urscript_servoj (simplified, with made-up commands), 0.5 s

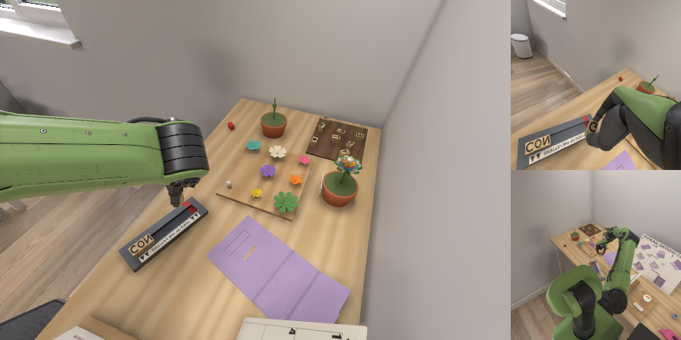R joints -52 118 56 58 111, 472 -545 155, -19 20 -96, 94 32 -11, 12, tips 16 27 124, 15 64 125, 7 44 65, -10 42 58. Torso joints 655. Base. Camera 231 -793 565, 64 21 -74, 30 -95 -1
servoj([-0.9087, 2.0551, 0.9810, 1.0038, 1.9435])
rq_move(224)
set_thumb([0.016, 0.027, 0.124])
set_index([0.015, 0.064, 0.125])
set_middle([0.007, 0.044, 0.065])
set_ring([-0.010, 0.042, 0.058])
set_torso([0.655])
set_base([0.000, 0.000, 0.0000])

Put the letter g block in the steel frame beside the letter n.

servoj([-0.9269, 2.0782, 0.9891, 1.0623, 1.8415])
rq_move(255)
set_thumb([0.016, 0.034, 0.122])
set_index([0.016, 0.058, 0.124])
set_ring([-0.010, 0.041, 0.058])
set_base([0.000, 0.000, -0.0003])
